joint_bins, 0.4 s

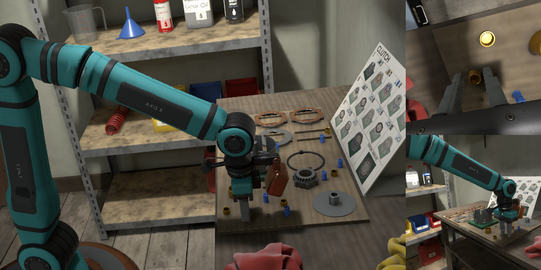R joints 21 3 116 0 61 -8, 605 -209 36, 0 0 -100, 23 97 0, 30. Camera 402 -1146 793, 12 87 -48, 97 -20 -13

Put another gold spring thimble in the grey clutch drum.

128 128 128 127 128 129 35
